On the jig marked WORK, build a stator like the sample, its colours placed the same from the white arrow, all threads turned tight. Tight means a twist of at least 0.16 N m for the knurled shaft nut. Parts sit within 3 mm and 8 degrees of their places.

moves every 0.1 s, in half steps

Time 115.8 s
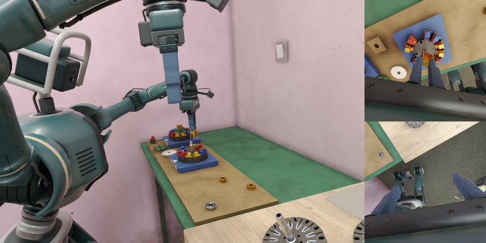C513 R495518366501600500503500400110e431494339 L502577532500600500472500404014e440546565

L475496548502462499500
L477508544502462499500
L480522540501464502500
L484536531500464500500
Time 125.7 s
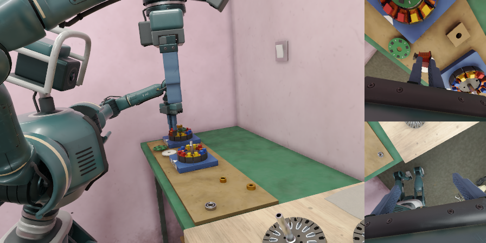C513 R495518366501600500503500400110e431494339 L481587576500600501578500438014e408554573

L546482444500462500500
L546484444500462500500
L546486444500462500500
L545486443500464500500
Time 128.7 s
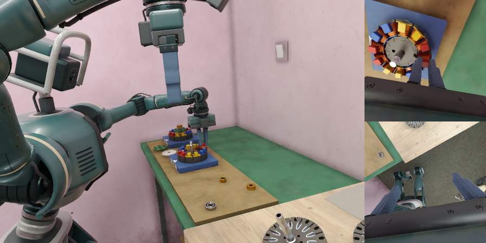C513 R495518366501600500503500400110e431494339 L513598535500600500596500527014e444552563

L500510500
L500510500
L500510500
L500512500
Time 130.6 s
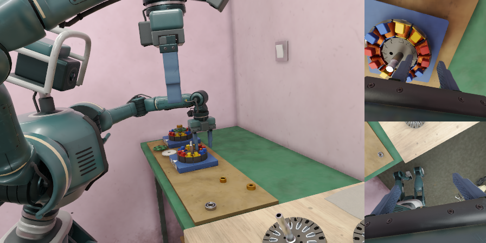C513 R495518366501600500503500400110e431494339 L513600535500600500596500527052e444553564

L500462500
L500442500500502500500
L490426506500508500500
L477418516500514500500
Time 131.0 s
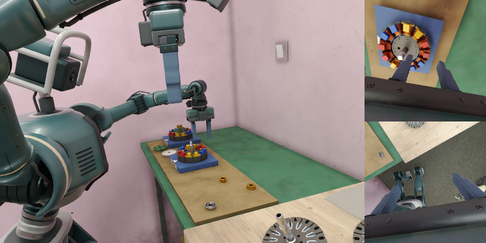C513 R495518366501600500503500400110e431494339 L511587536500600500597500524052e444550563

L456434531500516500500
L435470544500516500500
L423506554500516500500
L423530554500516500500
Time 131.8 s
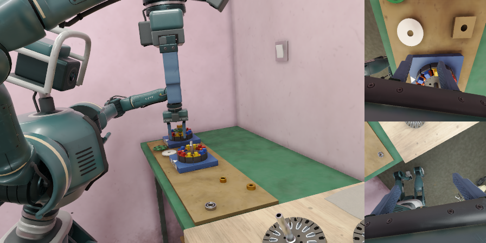C513 R495518366501600500503500400110e431494339 L484594555500600500600500500052e414553573

L440564541500516500500
L450560533500514500500
L463550524500512500500
L475540517500508500500
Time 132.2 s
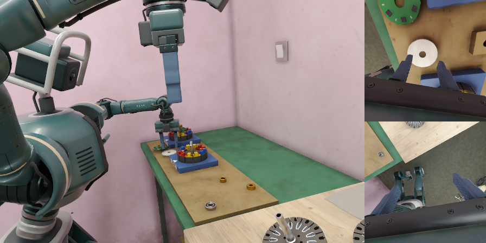C513 R495518366501600500503500400110e431494339 L474606562500600500599500490052e400554573

L487524510500504500500
hold
L500502500
hold
L500500500
L500502500500502500528
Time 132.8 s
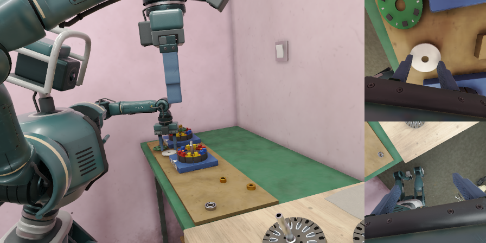C513 R495518366501600500503500400110e431494339 L473608563500600500599500489052e398554573

L500504500
L500508500
L500508500
L500508500
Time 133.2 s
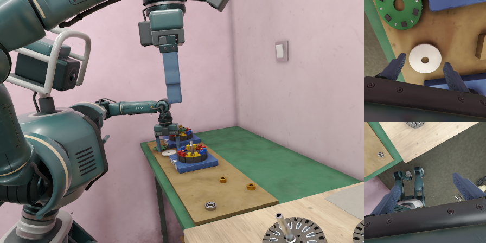C513 R495518366501600500503500400110e431494339 L473610563500600500599500488080e398554573

L500508500
L500510500
L500510500
L500508500
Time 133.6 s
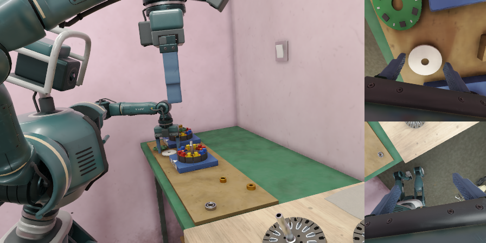C513 R495518366501600500503500400110e431494339 L473612563500600500599500488080e398554573

L500504500501498502500
hold
L500500500500500500500
hold
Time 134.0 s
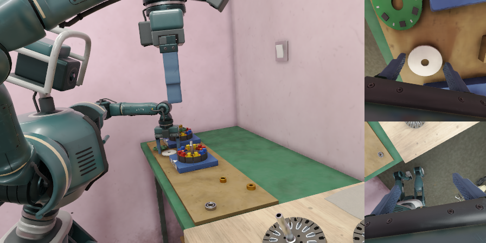C513 R495518366501600500503500400110e431494339 L473612563500600500599500489080e399554573

hold
L500500500500500500460
L500500500500500500460
L500500500500500500460
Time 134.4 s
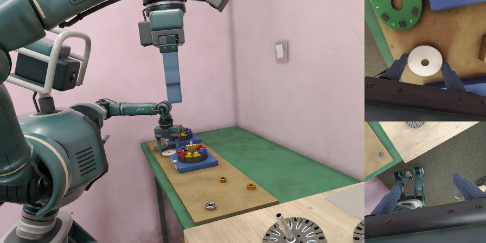C513 R495518366501600500503500400110e431494339 L473612563500600500599500488067e399554573

L500500500500500500460
L500500500500500500460
L500500500500500500490
L500500500500500500490
L500500500500500500490
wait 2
L502494499
L502482496
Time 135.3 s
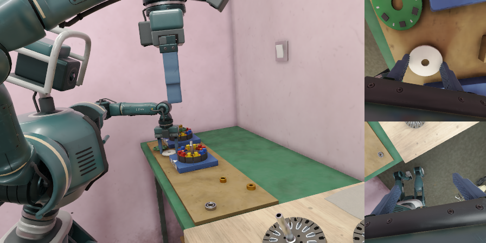C513 R495518366501600500503500400110e431494339 L473612562500600500599500488063e399554573

L512468486
L526456470
L539444456
L549438445
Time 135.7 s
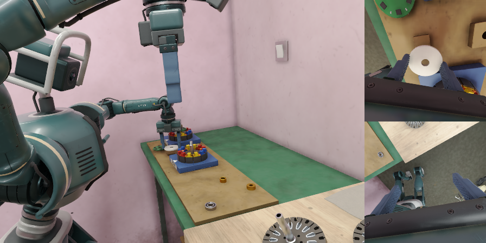C513 R495518366501600500503500400110e431494339 L478603557500600500599500488063e405554573

L553438440
Re502500499 L557438435e582484493
L558442433
L559446432
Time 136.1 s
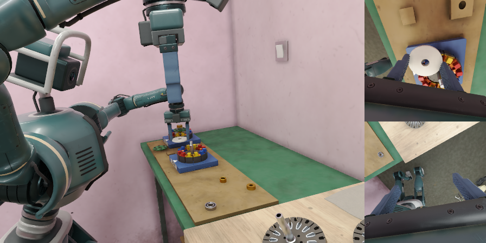C513 R495518366501600500503500400110e431494338 L489590544500600501599500488063e421552572

L556464434
L549484442
L535502461
L516516481
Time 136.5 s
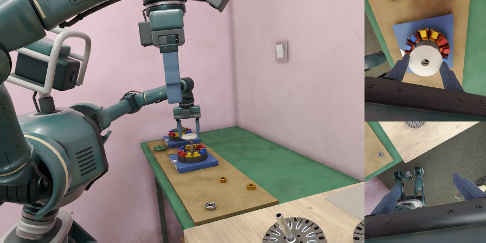C513 R495518366501600500503500400110e431494338 L499586532500600501599500488063e436549567

L504518495
hold
L500502500
hold
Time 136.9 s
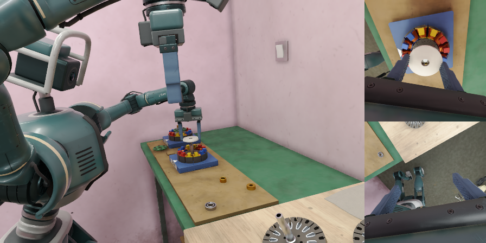C513 R495518366501600500503500400110e431494338 L500588531500600500599500489063e436550567

hold
L500502500
L500506500503500501500
L500508500
L500510500
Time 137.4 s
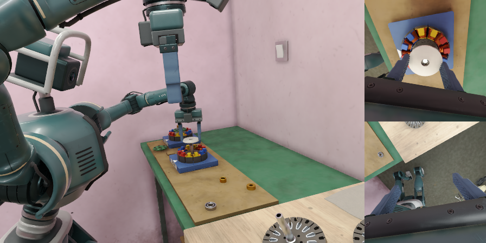C513 R495518366501600500503500400110e431494338 L500589531500600502599500489063e436550567

L500510500
L500512500
L500510500
L500510500
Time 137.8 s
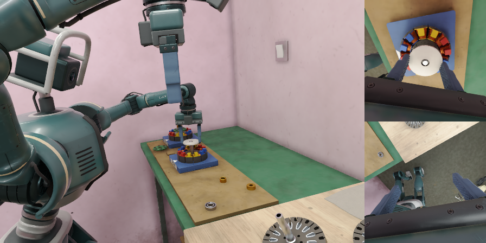C513 R495518366501600500503500400110e431494338 L500591531500600501599500488063e436550567

L500510500
L500512500
L500510500
L500510500
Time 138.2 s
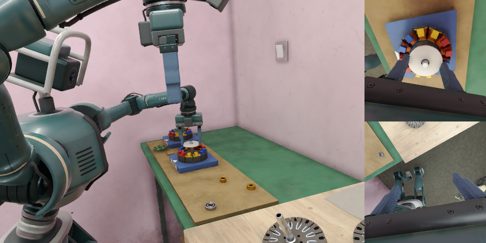C513 R495518366501600500503500400110e431494338 L500594531500600502599500488063e436551567

L500510500
L500510500
L500510500
L500510500
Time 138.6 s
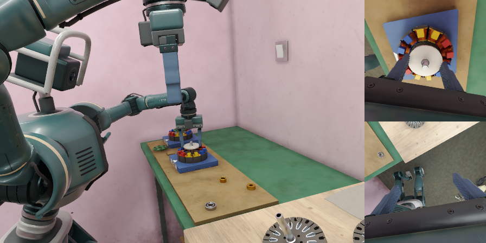C513 R495518366501600500503500400110e431494338 L500596531500600501599500488063e436552567

L500510500
L500510500
L500512500
L500512500
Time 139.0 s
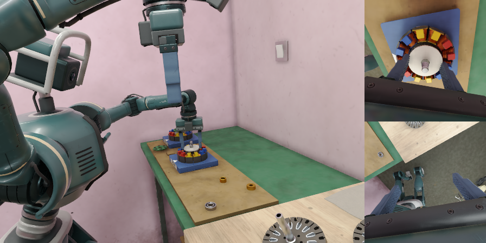C513 R495518366501600500503500400110e431494338 L500598531500600501599500488063e435552568

L500510500
L500510500
L500510500
L500510500
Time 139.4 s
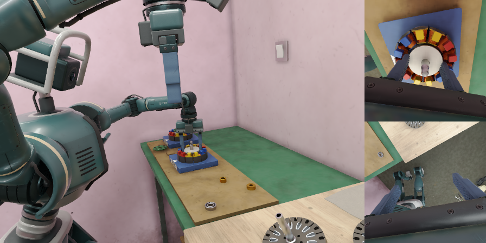C513 R495518366501600500503500400110e431494338 L500600531500600501599500488063e435553568

L500508500
hold
hold
hold
L500500500500500500510
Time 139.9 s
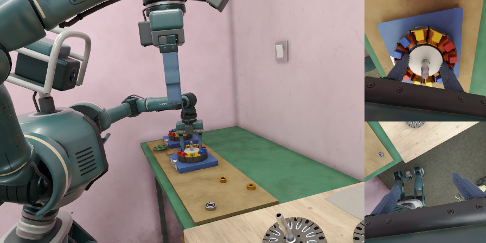C513 R495518366501600500503500400110e431494338 L500601531500600501599500488063e435553568

L500500500500500500504
hold
hold
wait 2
L500494500
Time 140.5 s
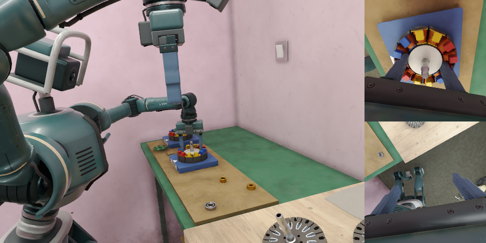C513 R495518366501600500503500400110e431494338 L500601531500600501599500488067e435553568

L500480500
L503460493
L510440482499502498500
L522440459499504498500e538476482
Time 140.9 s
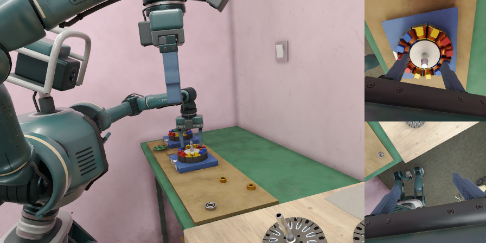C513 R495518366501600500503500400110e431494338 L501594529500600501599500488067e437551567

L535458430498506501500e564474466
L546486409500506500500
L550510400500506500500
L547526404500506500500
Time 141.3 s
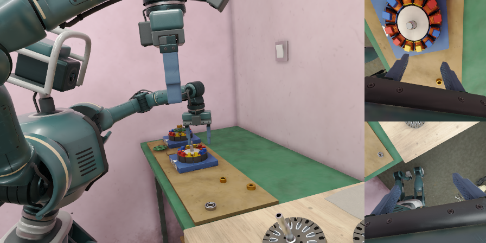C513 R495518366501600500503500400110e431494339 L509589512500600501599500484067e451548558

L546536405500506500500
L547542407499506498500
L548548408499506498500
L543550416500506500500
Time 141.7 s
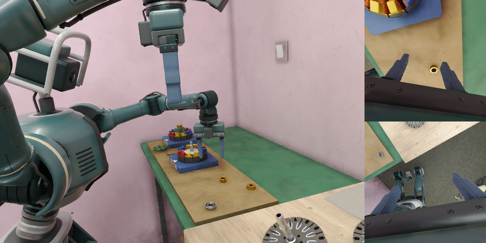C513 R495518366501600500503500400110e431494339 L519598493500600501598500479067e466550545

L536548427500506500500
L526542447499504498500
L518536464499504498500
L511526479
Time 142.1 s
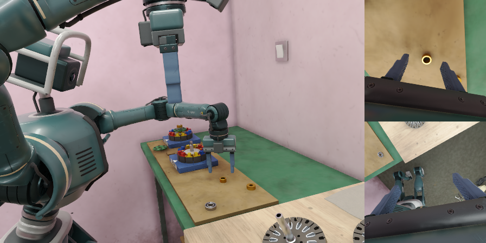C513 R495518366501600500503500400110e431494339 L524606481500600501597500476067e473554535

hold
hold
hold
hold
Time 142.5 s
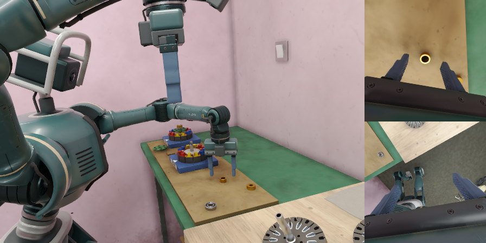C513 R495518366501600500503500400110e431494339 L525608479500600500597500476067e474555534

L501504502500500500471
L501510502
L499514503
L498514501
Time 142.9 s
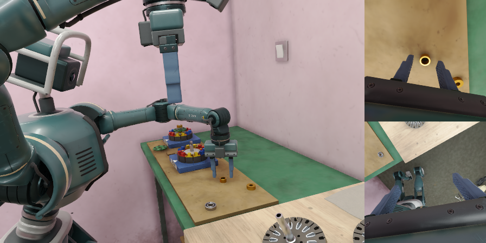C513 R495518366501600500503500400110e431494339 L525610480500600500597500476044e474556534

L500514500
L500516500
L500516500498500501500
L500512500
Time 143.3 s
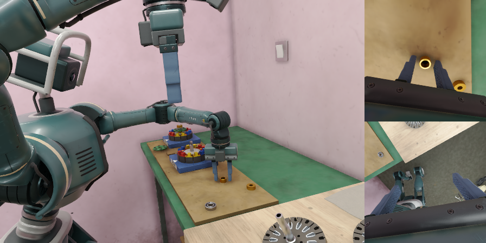C513 R495518366501600500503500400110e431494339 L525613480500600500597500476038e473557534

L500506500
hold
hold
hold
L500500500500500500462
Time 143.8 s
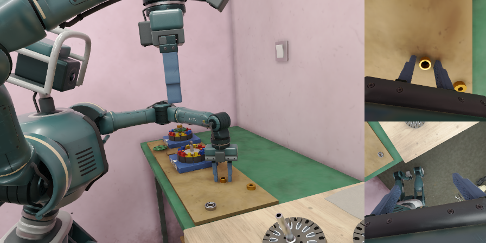C513 R495518366501600500503500400110e431494339 L525614480500600500597500476038e473558534

hold
hold
hold
hold
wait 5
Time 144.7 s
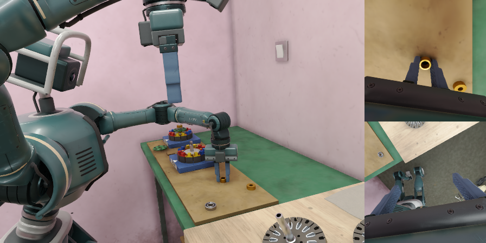C513 R495518366501600500503500400110e431494339 L525614480500600500597500476022e473558534

L499494503
L497482507
L491468520
L482456539
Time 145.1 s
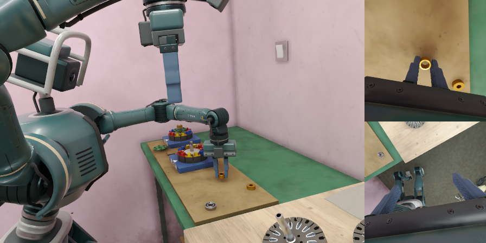C513 R495518366501600500503500400110e431494339 L524611481500600500597500476022e472556536

L471448560
L463442574e451468562
L458442581
L456444587
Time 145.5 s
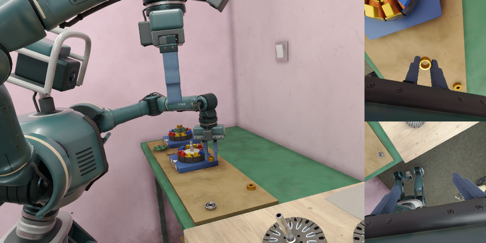C513 R495518366501600500503500400110e431494338 L516598498500600500597499476022e463550548

L456448590
L458450589
L456454590
L454460591
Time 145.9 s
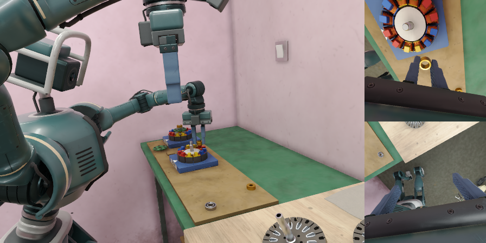C513 R495518366501600500503500400110e431494338 L507587517500600500597500476022e449548560

L457472584
L464488573
L474506550
L486518527
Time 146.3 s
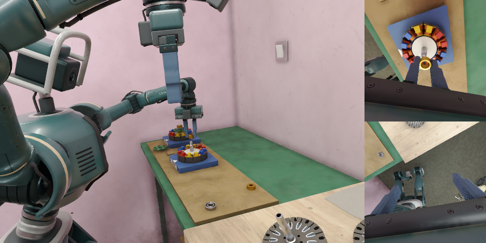C513 R495518366501600500503500400110e431494338 L500586531500600500597500476022e437549566

L495518510
L499510503
hold
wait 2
L502502499
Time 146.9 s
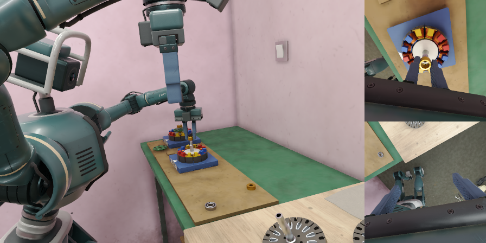C513 R495518366501600500503500400110e431494338 L500588531500600500597500476022e436550567

L502506499
L500510500
L500510500
L500512500
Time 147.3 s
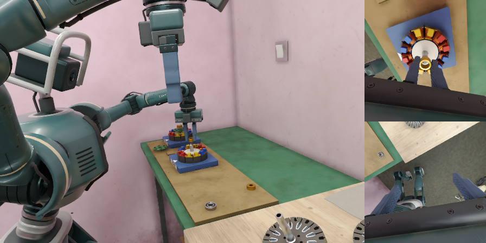C513 R495518366501600500503500400110e431494338 L500590531500600500597500476022e436550567

L500512500
L500512500
L500510500
L500510500
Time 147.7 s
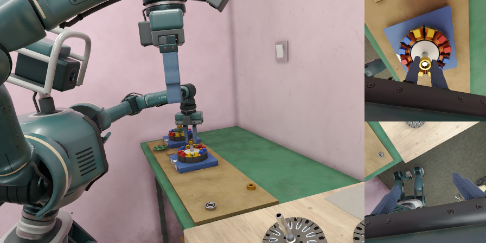C513 R495518366501600500503500400110e431494338 L500592531500600500597500476022e436551567

L500512500
L500512500
L500512500
L500510500
